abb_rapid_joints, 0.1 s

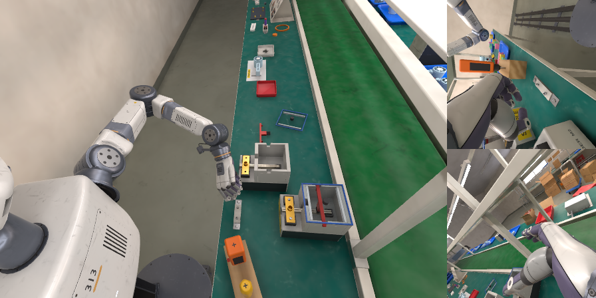R joints 38 46 -7 120 -107 52 -100, 555 -171 387, 20 97 -16, 98 -19 7, 96, tips 15 -12 123, 21 106 124, 4 106 125, -13 107 122, -28 104 102. L joints 37 81 -51 123 115 -47 -104, 425 230 85, 53 -24 -81, 43 90 1, 6, tips 18 -32 106, 18 -62 107, 6 -43 74, -10 -40 65, -22 -39 59. Torso joints 591. Camera 419 -144 774, -3 65 -76, 99 -10 -12
T_ROB_R: MoveAbsJ [37.5,45.7,-7.0,119.5,-106.6,52.4,-100.4], vmax, fine, tool0;
T_ROB_R: g_MoveTo 96.0;
T_ROB_R: Set_thumb [14.9,-12.0,123.1];
T_ROB_R: Set_index [21.1,105.6,124.2];
T_ROB_R: Set_middle [3.9,106.3,125.3];
T_ROB_R: Set_ring [-12.5,106.7,121.6];
T_ROB_R: Set_little [-28.1,104.4,102.2];
T_ROB_L: MoveAbsJ [37.4,80.6,-50.5,123.2,114.5,-47.4,-104.2], vmax, fine, tool0;
T_ROB_L: g_MoveTo 5.8;
T_ROB_L: Set_thumb [17.8,-32.1,105.7];
T_ROB_L: Set_index [17.9,-62.4,107.4];
T_ROB_L: Set_middle [6.5,-43.4,74.0];
T_ROB_L: Set_ring [-10.0,-40.5,65.4];
T_ROB_L: Set_little [-21.5,-39.3,59.3];
Set_torso [591.4];

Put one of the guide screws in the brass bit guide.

T_ROB_L: MoveAbsJ [35.5,74.0,-52.3,119.3,114.2,-52.6,-113.6], vmax, fine, tool0;
T_ROB_L: g_MoveTo 7.9;
T_ROB_L: Set_thumb [17.7,-30.5,106.2];
T_ROB_L: Set_index [17.5,-64.0,108.1];
T_ROB_L: Set_middle [6.4,-43.5,74.5];
T_ROB_L: Set_ring [-10.2,-40.6,65.8];
T_ROB_L: Set_little [-21.4,-39.3,59.7];
